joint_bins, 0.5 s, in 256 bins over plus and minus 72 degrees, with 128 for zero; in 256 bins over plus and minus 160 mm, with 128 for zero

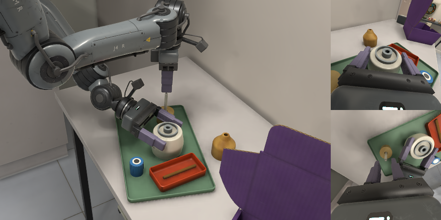R joints 6 -8 -40 84 -34 -93 -107, 332 81 139, 0 1 -100, 3 -100 -1, 32. L joints -21 -10 -15 64 -15 26 155, 344 -46 63, 86 -46 -22, -48 -88 0, 84. Torso joints 727. Base. Camera 319 -773 704, 1 79 -61, 100 1 4

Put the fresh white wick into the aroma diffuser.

128 128 128 127 128 129 128 86 128 128 128 128 128 128 128 193 128 128 128 128
